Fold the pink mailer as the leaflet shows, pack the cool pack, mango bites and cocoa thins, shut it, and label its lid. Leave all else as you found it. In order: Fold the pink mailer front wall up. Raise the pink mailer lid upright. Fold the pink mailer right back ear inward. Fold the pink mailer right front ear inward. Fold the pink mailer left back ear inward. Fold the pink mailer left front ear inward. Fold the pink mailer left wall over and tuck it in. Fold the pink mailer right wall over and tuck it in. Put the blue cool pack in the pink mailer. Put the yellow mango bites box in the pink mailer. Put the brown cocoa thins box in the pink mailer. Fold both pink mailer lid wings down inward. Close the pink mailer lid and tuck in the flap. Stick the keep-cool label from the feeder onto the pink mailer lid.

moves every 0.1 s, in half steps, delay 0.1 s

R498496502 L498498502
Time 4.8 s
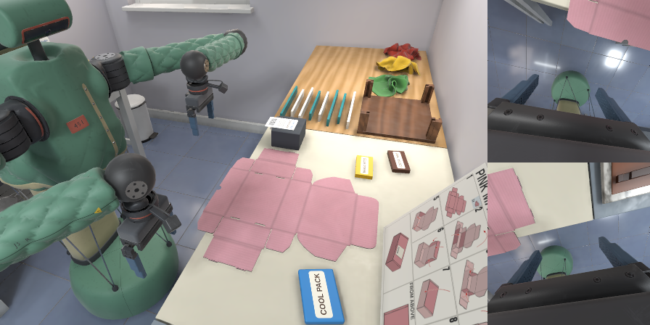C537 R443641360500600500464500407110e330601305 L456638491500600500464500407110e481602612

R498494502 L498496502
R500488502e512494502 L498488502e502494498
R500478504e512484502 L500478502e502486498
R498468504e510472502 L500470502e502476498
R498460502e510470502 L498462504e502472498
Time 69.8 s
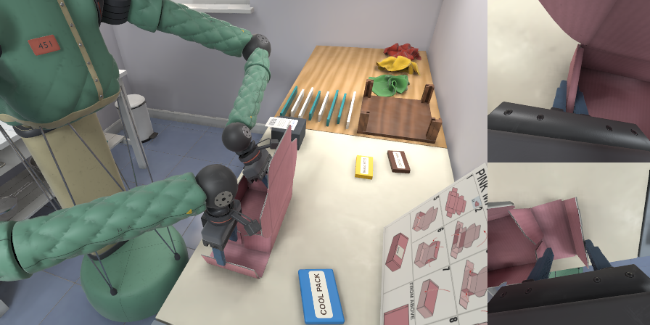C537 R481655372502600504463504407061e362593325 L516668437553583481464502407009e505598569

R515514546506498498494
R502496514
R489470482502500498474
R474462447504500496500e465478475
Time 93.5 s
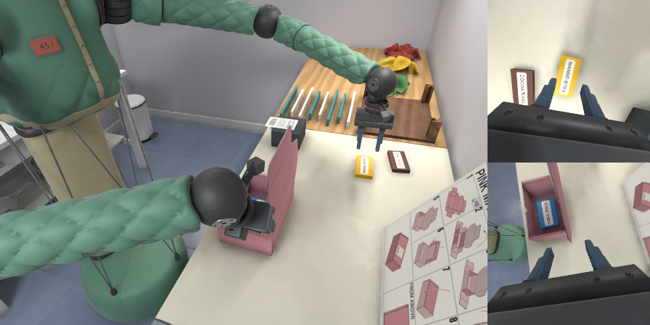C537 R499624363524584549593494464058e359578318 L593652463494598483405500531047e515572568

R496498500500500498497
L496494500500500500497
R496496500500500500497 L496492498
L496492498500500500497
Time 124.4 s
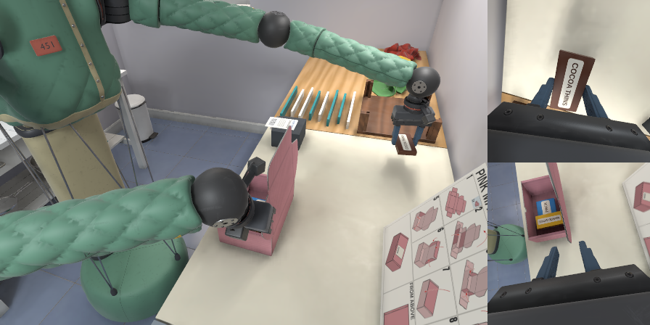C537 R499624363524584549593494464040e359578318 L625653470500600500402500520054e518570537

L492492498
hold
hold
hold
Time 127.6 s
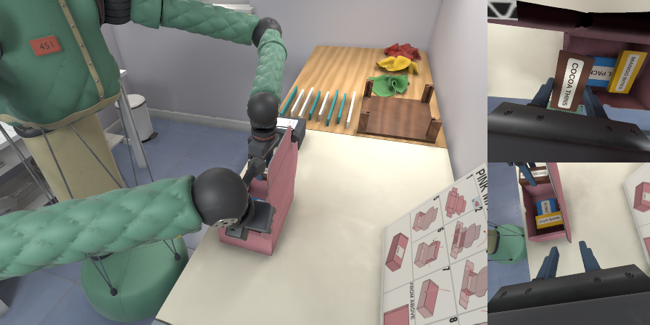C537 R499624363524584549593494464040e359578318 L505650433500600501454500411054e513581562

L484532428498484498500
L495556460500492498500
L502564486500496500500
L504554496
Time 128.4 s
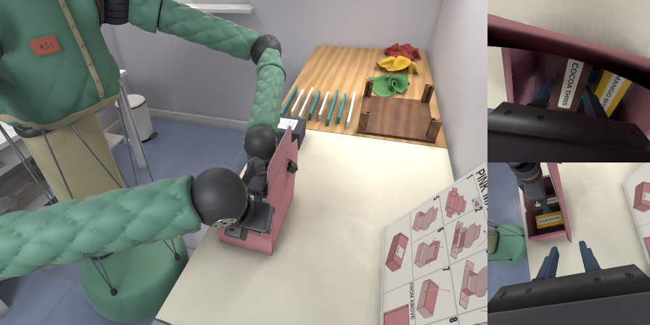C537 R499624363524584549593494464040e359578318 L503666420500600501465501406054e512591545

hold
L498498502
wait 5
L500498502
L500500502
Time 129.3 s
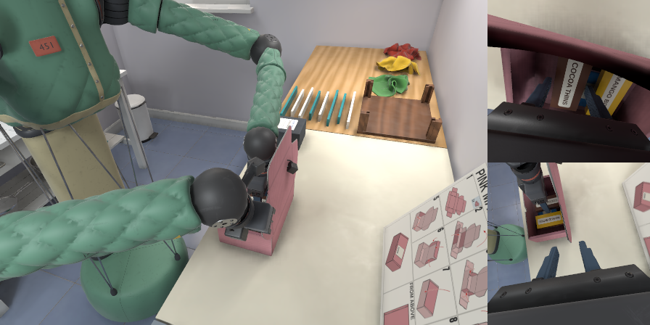C537 R499624363524584549593494464040e359578318 L503666420500600501465501406064e512591544

hold
hold
hold
L498484500
L498468500
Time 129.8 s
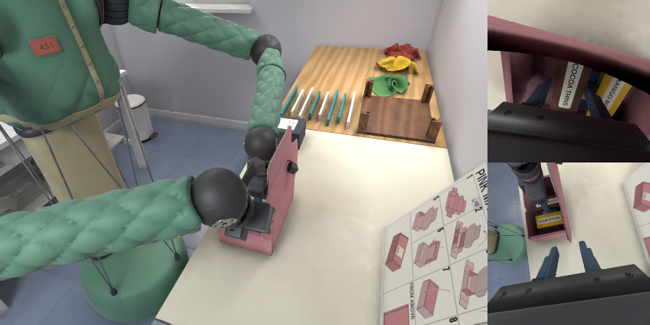C537 R499624363524584549593494464040e359578318 L504666420500600501465501406064e512591545

L496442502
L494422506498502500497
L498404516496508500500
L507402530494516498495e513454530
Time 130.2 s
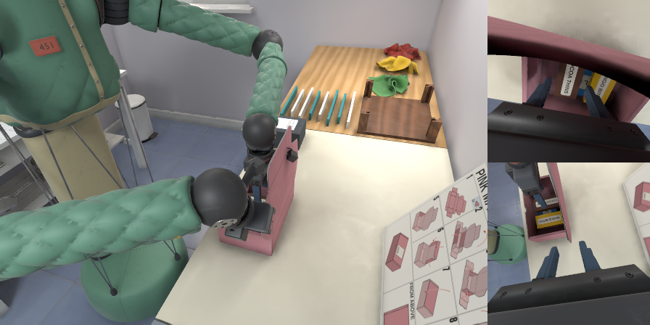C537 R499624363524584549593494464040e359578318 L503651421501600499462499407061e514585548

L523418549490530494500e510452558
L540432565486542490496e502454584
L546456579484550488500e493464602
L548468583482552489496e485464610
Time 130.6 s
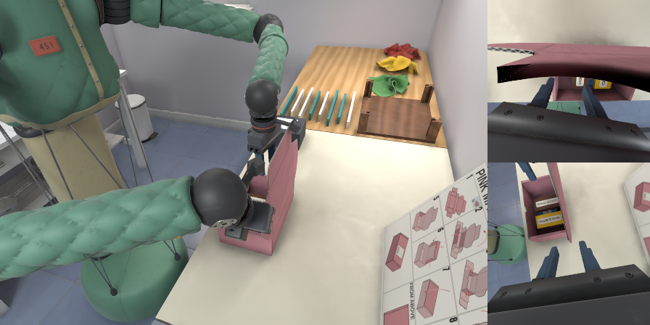C537 R499624363524584549593494464040e359578318 L510638433505599489439494421054e514575566

L550480585482554489500
L550482585480554489496
L550482585480556489500
L548482585480556489496
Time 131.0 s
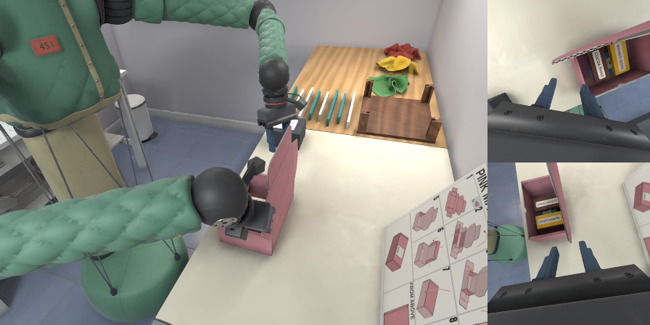C537 R499624363524584549593494464040e359578318 L520635449506597475416491447046e510569585

L546482579480558487500
L544480569480558487500
L535478539480560487500
L524476501480558487500
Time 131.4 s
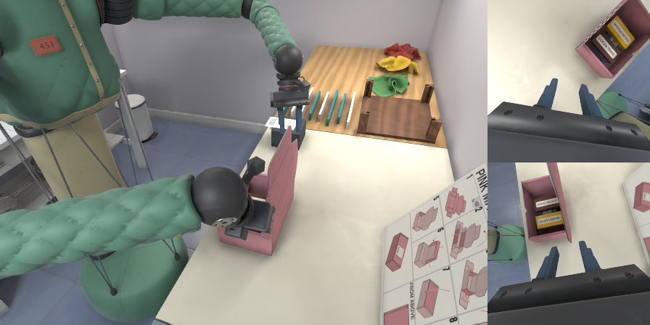C537 R499624363524584548593494464040e359578318 L530631464501592460401495486042e501563607

L511472452480558487500e519510465
L502470418482554489497e534520435
L495472412484546490500e536526427
L494482438488532492500e526522441
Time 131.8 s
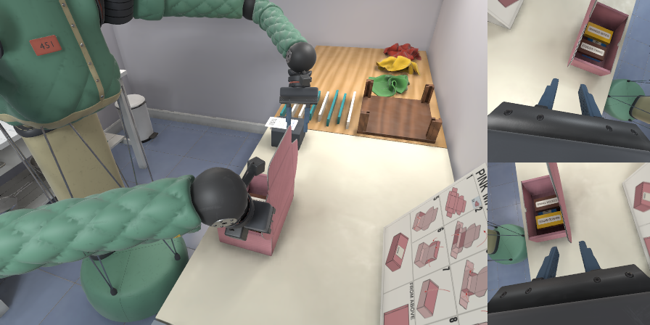C537 R499624363524584549593494464040e359578318 L532626453490586449404504526039e502563604

L495486468e515518464
L496490490498506498500e509510478
hold
hold
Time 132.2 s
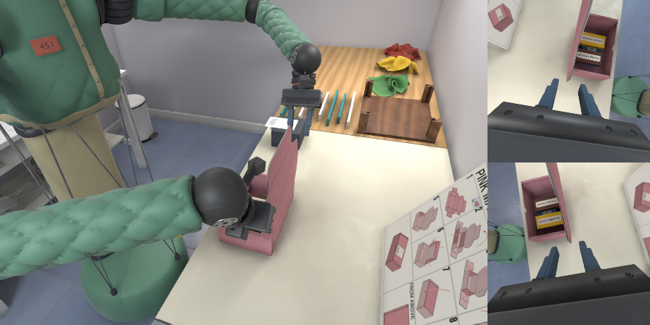C537 R499624363524584548593494464040e359578318 L532624448486584447407507536039e505565598

hold
hold
hold
hold
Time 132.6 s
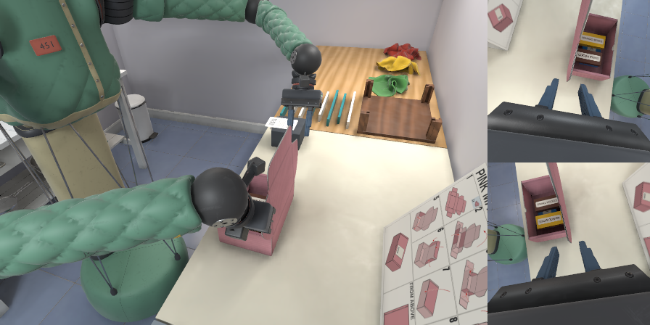C537 R499624363524584549593494464040e359578318 L532625447486584447407507536039e505565598

hold
L496496500
L496496498
L496496498
hold
R498500502500500500496 L496498498500500500497
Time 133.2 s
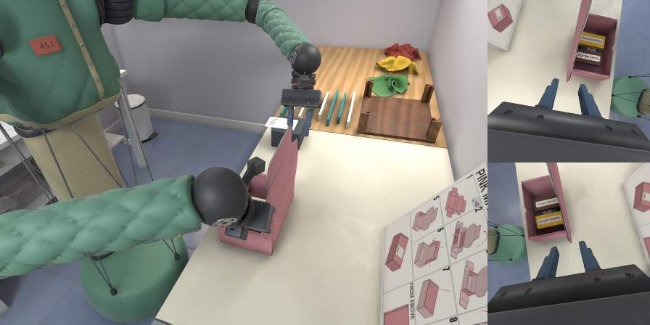C537 R499624363524584548593494464040e359578318 L532624447486584447407507536039e505565598

R500510508 L496508492
R504522514500500498493 L494522484
R509532518 L491532478500500500495
R511536520500500496494 L489536476500500498490
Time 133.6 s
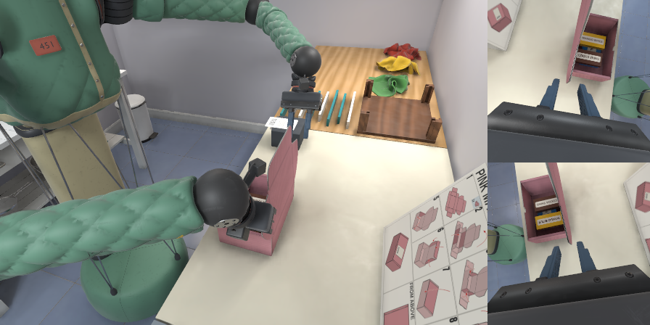C537 R499627365524584549593494464032e360580319 L531627446486584447407507536036e506566596

R509530518 L491532480
R504522514 L492522484
R502508508500500500500 L496508492
hold
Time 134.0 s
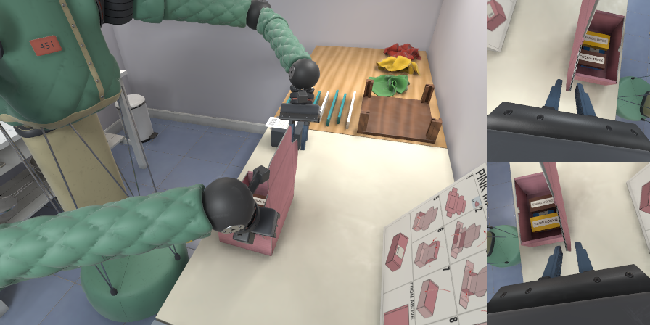C537 R502633368526584549593492464026e362583321 L530634441486584447407508536026e506570593

hold
R496496500500500500474 L496496500500500500474
hold
L498496500
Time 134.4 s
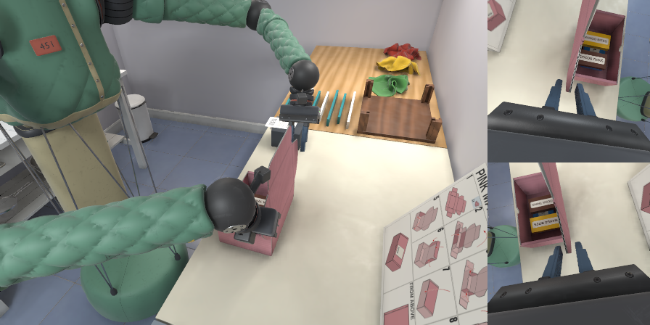C537 R502634369525584549593493464009e362584321 L530634441486584447407508536026e507570592

hold
R496498498
hold
hold
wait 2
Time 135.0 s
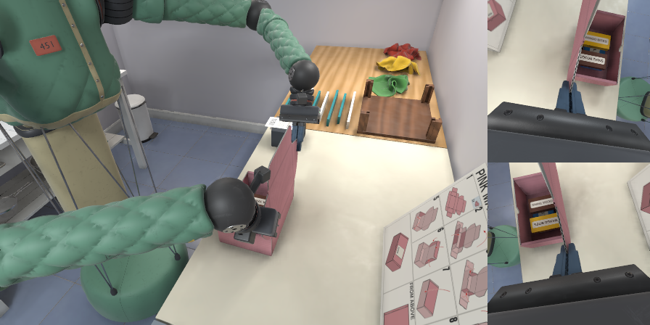C537 R502634369526584549593492464002e362584321 L530634441486584447407508536002e507570592

hold
R496496498500502500500 L496496500500498500500
R492496500502510500500 L492496502500490500500
R488498502502520500500 L488496502498478502500
R484498506502530500500e482502495 L484496504498470502500
R482498509504536500500e478502493 L480496505498464502500
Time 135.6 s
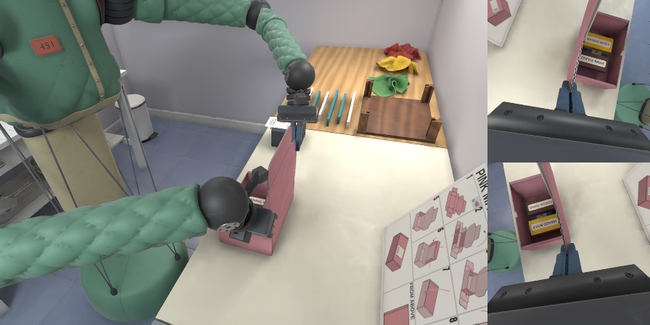C537 R501634369532583546588493452002e358584320 L529634442493583445403507523002e505570595

R482498509504538500500 L480496503498462502500
R484498508502538500500 L480498501498462502500
R484498510502540500500 L482498499498460502500
R486498512502540500500 L480498499498460502500
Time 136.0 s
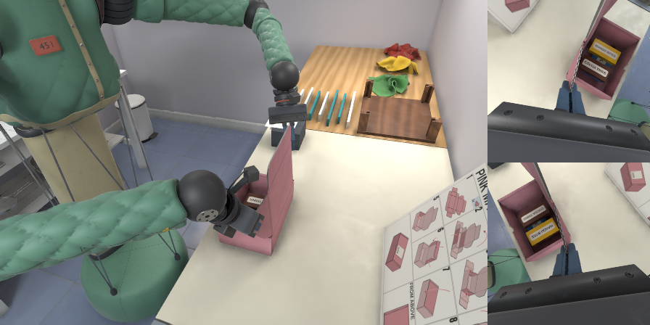C537 R498634371544582537571494430002e351584318 L525634442507582444400506496002e504571597

R486500514502540500500 L480498497498460500500e504514486
R486500514502538498500 L480498497498462500500
R486498514504538498500 L480498495498462500500
R488498514504538498500 L478498495498462500500
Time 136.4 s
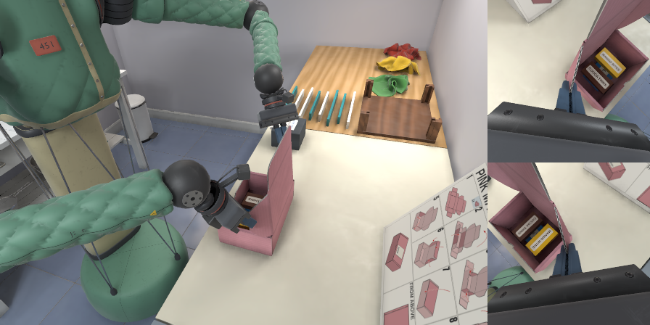C537 R496634374552581526552494415002e348585317 L522634442521581446404506472002e504572597

R488498516502540498500e504518508 L478500493496460500500
R491500518502538496500e504522510 L480500491496462498500
R491502518502538494500 L480500491496462498500
R491502518502538494500 L480500489496462496500
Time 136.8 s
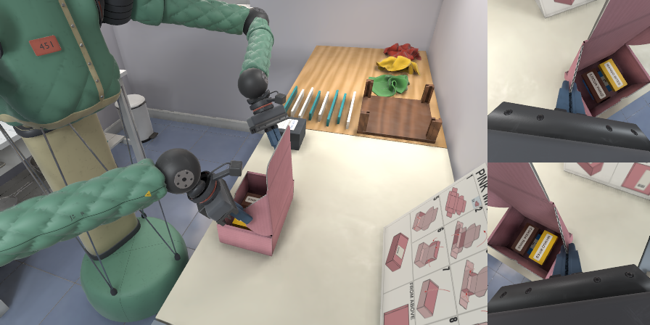C537 R494635377559580512526495404002e346588318 L519635440536580452416505446002e504578593

R491502518502536494500 L480502489494462496500
R491502520502538492500 L480502489492462494500
R493504520502538488500 L480502489492462492500
R493504520502536488500 L480504489492464492500e501544450
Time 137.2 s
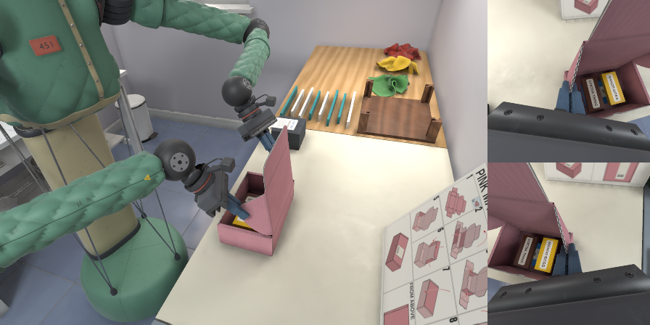C537 R493635381564576496499495400002e347596321 L515636438551576460434505425002e504587586

R491506520502536486500 L478506489490464490500e499546448
R491508520501534482500 L478508489488466488500
R491512520501532478500e501558536 L478512491486468484500
R491512518499528474500e495556534 L478512491485472480500
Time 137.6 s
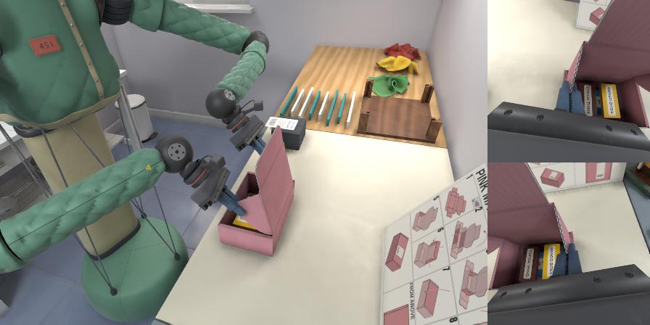C537 R492637385569569479473498404002e347607328 L512637436565569469456502410002e503596577

R486516514497520472500 L478516495485480476500
R484522512493514468500 L480522499485486472500
R482524509489508466500 L480524503485492468500
R482526509487504464500 L480526505485498464500e482532497
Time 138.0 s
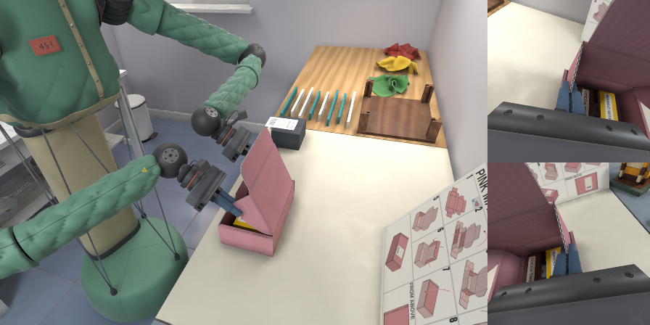C537 R489641388579552467460502408002e343619334 L508641435580553472468498405002e499607572

R484526504485500462500 L484528506487500462500
R486528502485498464500e457542527 L486528504489502464500
R488526502485498470500e465534525 L488526504489502468500
R490520502487500476500e475530525 L490522504491502474500
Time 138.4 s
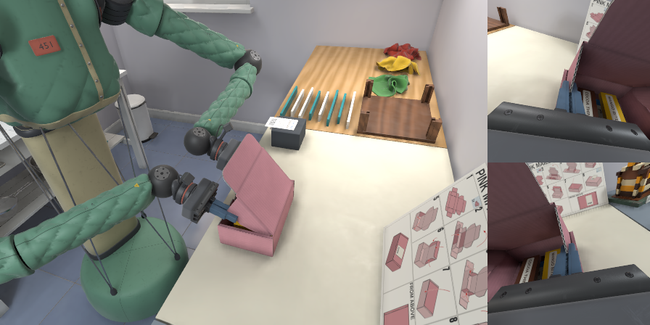C537 R487647389589528464462503408002e332629340 L505647436590528468467498406002e495613572

R494510502494500486500 L492512502496502484500
hold
L496498500500500500500
hold
